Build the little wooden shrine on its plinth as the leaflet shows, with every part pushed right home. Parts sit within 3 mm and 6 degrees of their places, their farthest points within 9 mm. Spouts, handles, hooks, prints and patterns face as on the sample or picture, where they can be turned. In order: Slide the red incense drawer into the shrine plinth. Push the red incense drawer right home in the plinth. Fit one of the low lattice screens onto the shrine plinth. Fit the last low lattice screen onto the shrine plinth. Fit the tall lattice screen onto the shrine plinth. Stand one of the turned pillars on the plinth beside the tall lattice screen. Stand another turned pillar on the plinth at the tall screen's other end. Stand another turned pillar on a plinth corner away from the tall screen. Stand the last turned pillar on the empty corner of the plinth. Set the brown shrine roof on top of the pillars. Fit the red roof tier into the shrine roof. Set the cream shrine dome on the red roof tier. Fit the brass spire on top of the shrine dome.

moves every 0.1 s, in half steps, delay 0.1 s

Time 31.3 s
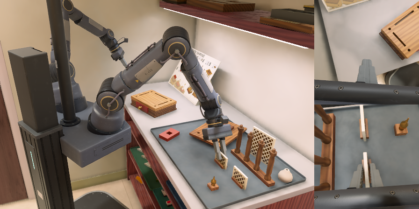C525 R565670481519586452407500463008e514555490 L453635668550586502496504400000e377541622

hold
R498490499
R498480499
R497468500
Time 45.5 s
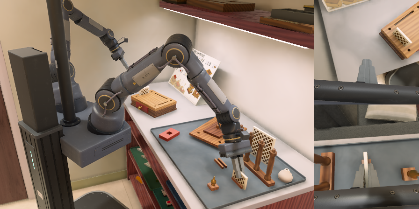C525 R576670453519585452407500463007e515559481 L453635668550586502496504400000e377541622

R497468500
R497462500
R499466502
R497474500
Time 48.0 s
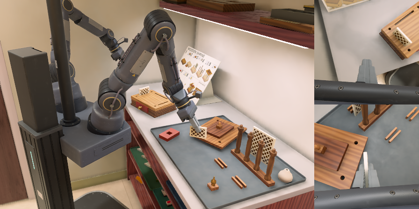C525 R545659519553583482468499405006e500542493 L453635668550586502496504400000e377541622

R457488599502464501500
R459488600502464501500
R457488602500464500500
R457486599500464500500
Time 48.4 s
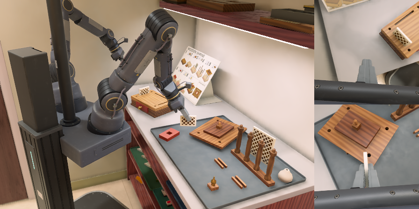C525 R536656542555583497495499400006e502543499 L453635668550586502496504400000e377541622

R456488600502464501500
R459488600502466501500
R458488597499466502500e519516541
R456490600499464502500
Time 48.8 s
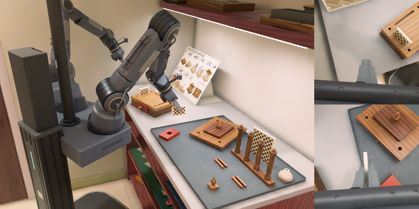C525 R527654564554583511521499402006e505544508 L453635668550586502496504400000e377541622

R456494600500464503500
R455496598500464503500
R453498598502464501500
R456502590502468501500
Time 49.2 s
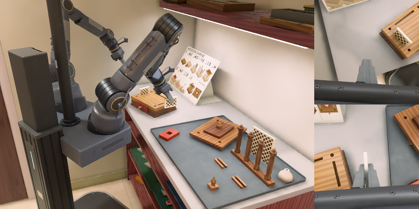C525 R517652586548584524547499412006e508549519 L453635668550586502496504400000e376541621

R463506575499472502500
R473510553499480502500
R486510527502490501500
R494506508502496501500
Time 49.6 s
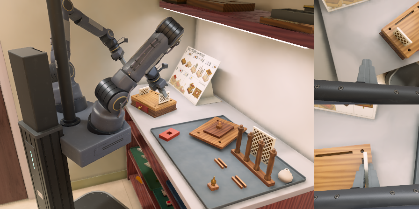C525 R509654603541585533564499423006e510553529 L453635669550586502496504400000e376541621

hold
hold
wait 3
R502500497
hold
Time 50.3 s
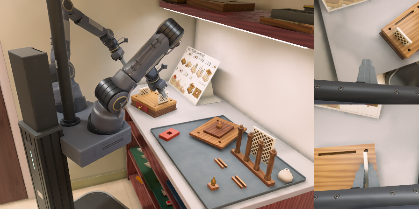C525 R509655604540585534565500424006e511554530 L453635668550586502496504400000e376541621

hold
hold
R498502499
R498508499
R500512497
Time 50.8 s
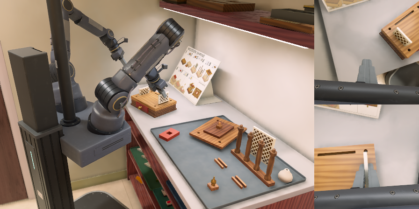C525 R509655604540585534565500424006e511554530 L453635668550586502496504400000e376541621

R498512496e511514506
R500514497
R502520497
R501520496497500500500
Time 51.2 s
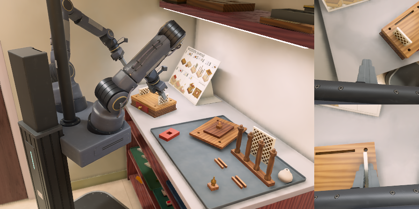C525 R509658604540585534565500424006e512557532 L453635668550586502496504400000e376541621

R501522496497502500500
R502522497 L500498497
R504528495
R504530495
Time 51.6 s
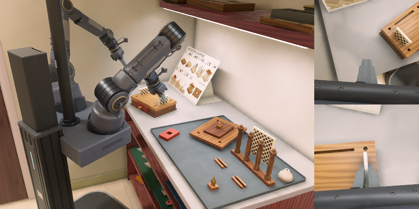C525 R509660604540585534565499424006e513558533 L452635668550586502496504400000e377541622

hold
hold
R501514496
R501502496497500500515
R500500497
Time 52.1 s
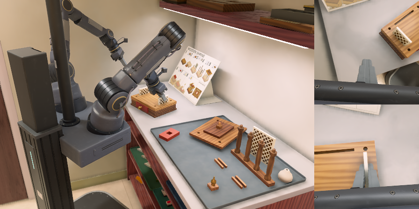C525 R509660604540585534565500424006e513558533 L452636668550586502496504400000e377541622

R500498497500500500500
hold
R500498497
hold
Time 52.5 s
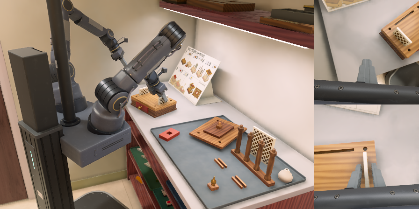C525 R509660604540585534565499424022e513558533 L453635668550586502496504400000e376541621

R500496497
R498486499
R498472499
R502462497
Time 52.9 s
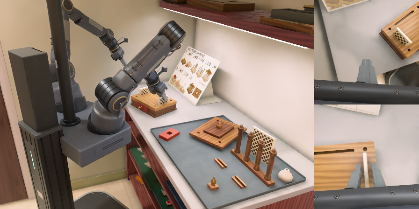C525 R509658604540585534565499424021e512557532 L453635668550586502496504400000e376541621

R506458492500502500500
R522460476500510500500
R540464460501520498508
R556470442502528497500
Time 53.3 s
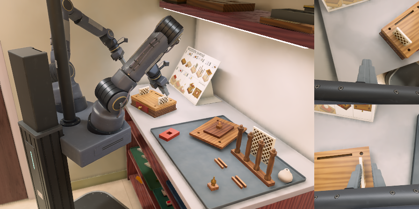C525 R512649601542585532561499421021e509551526 L453635668550586502496504400000e376541621

R569472430502534497500
R574476423501536498500
R578478421500538497500e490486448
R578482421500538497500
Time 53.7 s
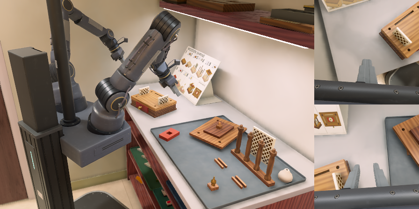C525 R528644586550584521539500408029e506546514 L453635668550586502496504400000e376541621

R578486421501536498500
R578490419501536498500
R578492419500538500500
R578492419498538499500
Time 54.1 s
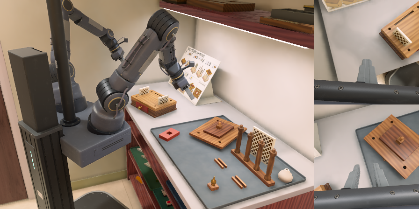C525 R545641569555583506512500401029e503543505 L453635668550586502496504400000e376541621

R576494417500538497500
R573496418501536498500
R575496416500536500500
R575496416498538499500
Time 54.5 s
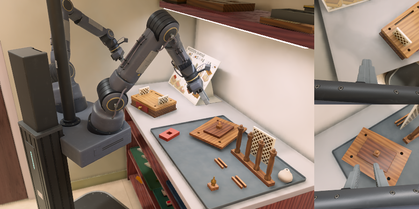C525 R562640551555583491483500401029e503543501 L453635668550586502496504400000e376541621

R572498416498538499500e522516489
R570498415501538498500
R570498415501536498500
R567498416498536499500
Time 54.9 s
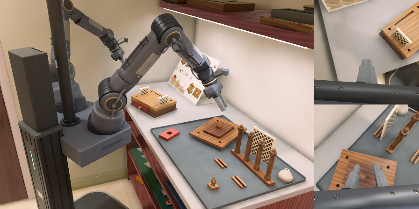C525 R578640533550583476456500410029e506546498 L453635668550586502496504400000e376541621

R565496416498536499500
R564496413498538499500
R562494416501536498500
R557492415500536497500
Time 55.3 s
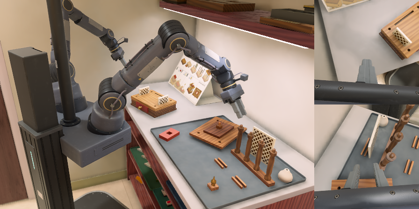C525 R593640514541583462433500426029e512551497 L453635668550586502496504400000e376541621

R555492416498536499500
R550494422498534499500
R540496430500530497500
R528500448500522497500
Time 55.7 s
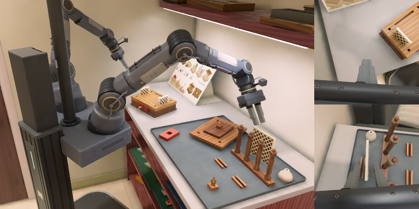C525 R604639498531583453417500444029e519559497 L453635668550586502496504400000e376541621

R515504471498512499500
R504504488
hold
hold
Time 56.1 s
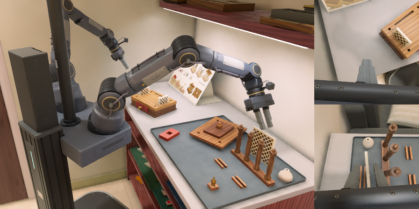C525 R608640490527582449411500454029e523564497 L453635668550586502496504400000e376541621

hold
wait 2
R496496502
hold
hold
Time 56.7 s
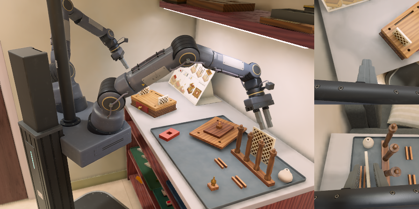C525 R608639491527582449411500453029e522564497 L453635668550586502496504400000e376541621

hold
R497512500
R497526500
R498538499
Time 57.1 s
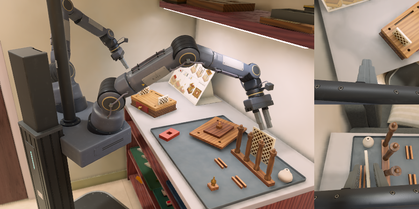C525 R608641491527582449411500453029e523564497 L453635668550586502496504400000e376541621

R498542499
R498538499
R498530499
R498514499501500498500
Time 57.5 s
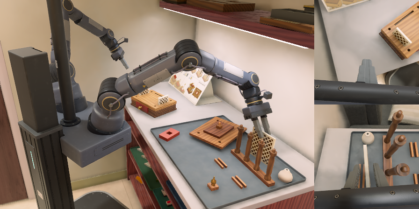C525 R608650491527582449411500453029e525568497 L453635668550586502496504400000e376541621

R496504499
hold
R497498500500498500471
hold
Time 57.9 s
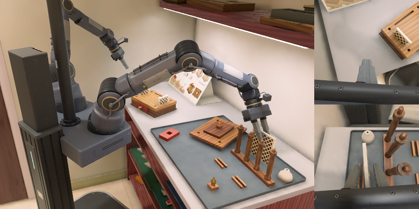C525 R608651491527582450412501453029e525568497 L453635668550586502496504400000e376541621

R498496499500500500500
hold
R497498500
hold
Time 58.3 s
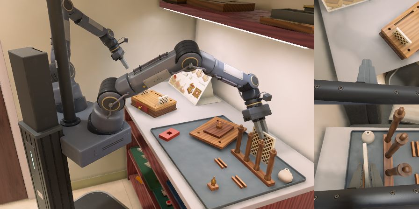C525 R608651491527582450412501453008e525568497 L453635668550586502496504400000e376541621

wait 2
R498498499
R498490499
R498480499
R497466500
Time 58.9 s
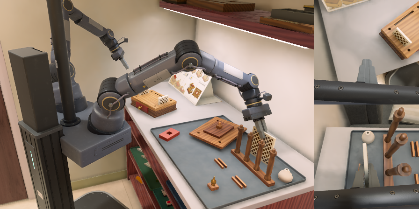C525 R608650491527582450412501453007e525568497 L453635668550586502496504400000e376541621

R497460500
R498462499
R497474500
R497486500
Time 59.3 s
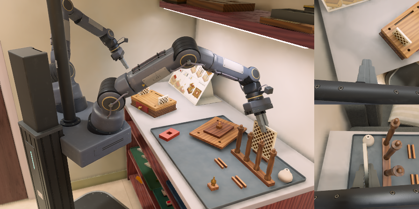C525 R608644491527582450412501453007e523565497 L453635668550586502496504400000e376541621

hold
hold
R498490506500496500500
R496484515500490500500
R495482532500480500500
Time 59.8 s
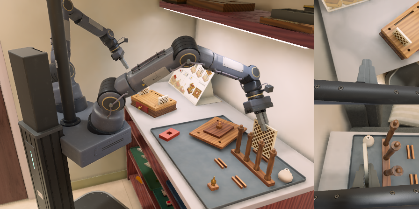C525 R608642491528582450412500452007e523564497 L453635668550586502496504400000e376541621

R494484546500472500500
R492484555500466500500
R491486559500464500500
R490488567501462498500
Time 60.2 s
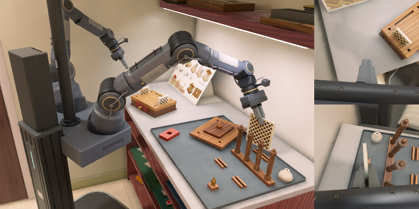C525 R607639501537582456423500436007e519560497 L453635668550586502496504400000e376541621

R488490570501460498500
R486492568500462500500
R485492573500462500500
R483494576500462500500
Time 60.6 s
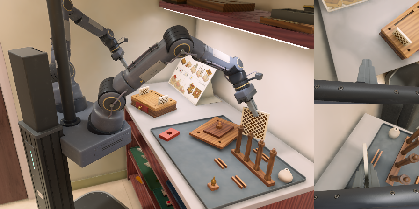C525 R605637516548582469445501416007e516555497 L453635668550586502496504400000e376541621

R482494580500460500500e497498500
R480494583500460500500
R475496585502462501500
R470496592502462501500
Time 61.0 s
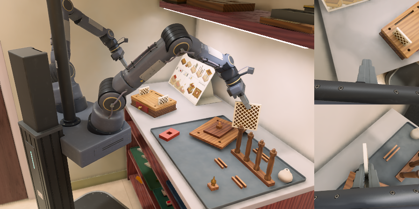C525 R602636533555582484472500404007e515554497 L453635668550586502496504400000e376541621

R469498593500462500500
R466498593500462500500
R463498591502462501500
R460498591502460501500
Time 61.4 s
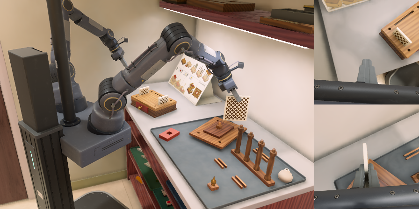C525 R595636553557582501500500400007e515554500 L453635668550586502496504400000e376541621

R456500590500460500500
R453500588500462500500
R451498587500462500500
R448496581500462500500
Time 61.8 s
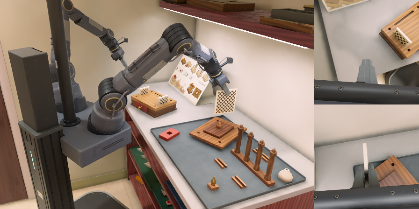C525 R586636574554583517530501405007e516555503 L453635668550586502496504400000e376541621

R445498579500462500500
R444498573502462501500
R442498569502462501500
R442496564500462500500
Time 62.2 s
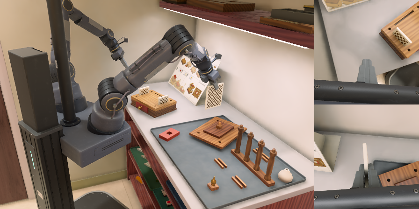C525 R575636591546583532556501417007e518557507 L453635668550586502496504400000e376541621

R439496561500462500500
R441496555500462500500
R438496553500460500500
R439494548500462500500
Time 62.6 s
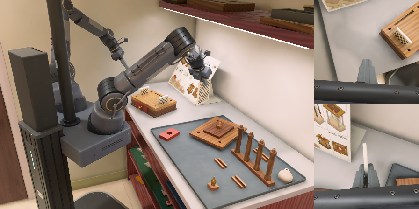C525 R562636605535583544578500437007e520559509 L453635668550586502496504400000e376541621

R439494544500462500500
R438494543500460500500
R440494537502462501500
R438492533502462501500
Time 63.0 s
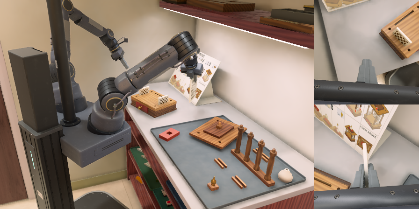C525 R549635615521583552593500462007e523564511 L453635668550586502496504400000e376541621

R439492528500462500500
R442492525500462500500
R440492524502462501500
R443492521502462501500
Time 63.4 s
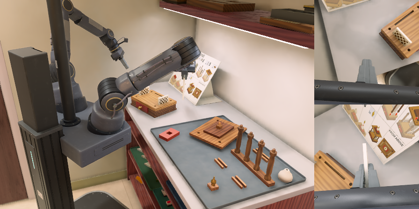C525 R536634622505583556600500491007e526569513 L453635668550586502496504400000e376541621

R444492519500460500500
R443492516501462498500
R443492514503462500500
R443494511502462501500
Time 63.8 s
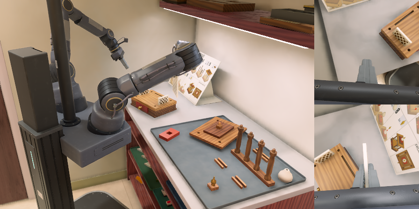C525 R523632627489583555598500520007e529575516 L453635668550586502496504400000e376541621

R444496512500462500500
R446498510500462500500
R445502508502462501500
R453506504502468501500
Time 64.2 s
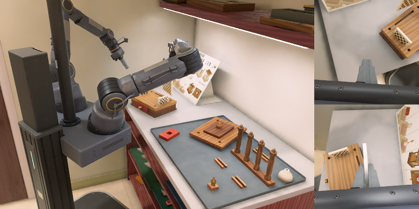C525 R512632630473582550588500547007e530581522 L453635668550586502496504400000e376541621

R465510503500476500500
R476514501500484500500
R484516500500490500500
R494510498
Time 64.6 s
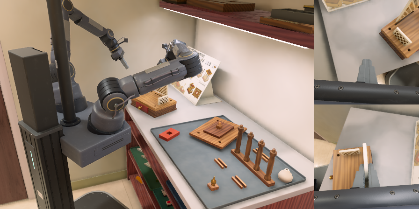C525 R504634631464582545578500563007e531586527 L453635668550586502496504400000e376541621

hold
R500498497
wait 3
R500498497
hold
R500498497
R500498497
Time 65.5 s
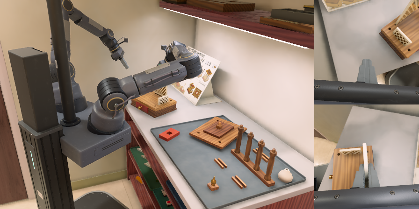C525 R503636631463582543576500565007e531587527 L453635668550586502496504400000e376541621

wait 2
R501504498
R502510497
R502512497
R500512497
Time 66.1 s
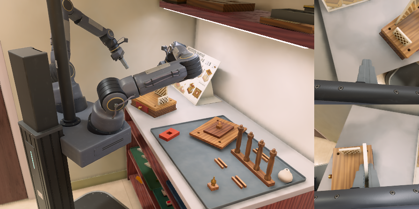C525 R504637630463582543576500565007e532587527 L453635668550586502496504400000e376541621

R498514499
R498520499
R500522497
R500524497498500499500
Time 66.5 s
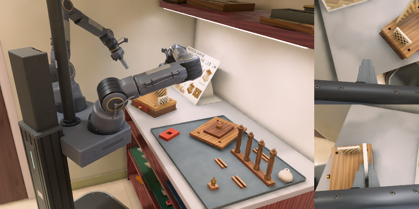C525 R504640631463582544576500565007e532589527 L453635668550586502496504400000e376541621

R500526497
R500532497498500499500
R500534497
hold
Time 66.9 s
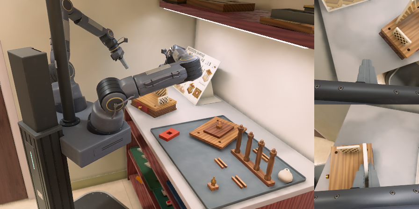C525 R503641630463582544576500565007e532589527 L452635668550586502496504400000e377541622

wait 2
R500518497
R500502497500500500515
R500500497
hold
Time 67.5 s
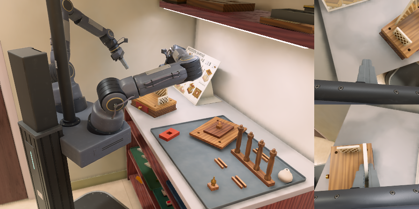C525 R503641630463582544576500565007e532589527 L453636668550586502496504400000e377541622

hold
hold
hold
R498494499
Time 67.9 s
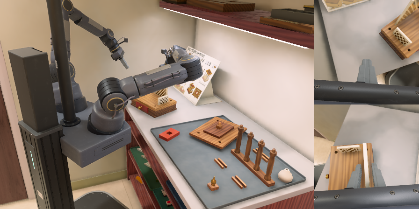C525 R503641630463582544576500565022e532589527 L453635668550586502496504400000e376541621

R498482499
R498470499
R500460497
R501454493500502500500
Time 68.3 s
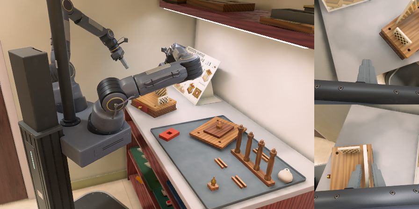C525 R503638630463582544576500565022e532588527 L453635668550586502496504400000e376541621

R507462482500510500500
R512472469500520500512
R521476455500528500500
R526478442500534500500
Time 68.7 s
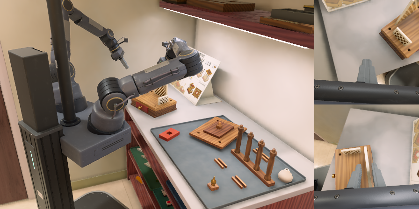C525 R505630627467582547581500559022e531582521 L453635668550586502496504400000e376541621

R531482435500538500500
R534486432500538500500
R536488432500536500500
R538490430500538500500
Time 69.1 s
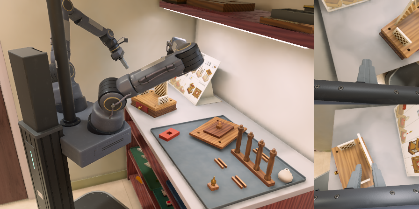C525 R512626614481582554594499535022e527571504 L453635668550586502496504400000e376541621

R540494427500538500500
R543496424500536500500
R545498421500536500500
R548500418500538500500
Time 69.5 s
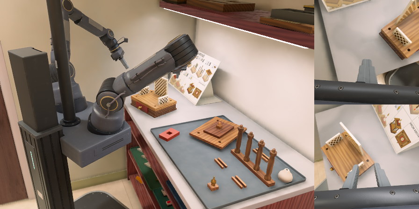C525 R520625600495582557599499510034e518560488 L453635668550586502496504400000e376541621

R552504416500538500500
R554506413499538502500
R557506410499538502500
R557506410500536500500
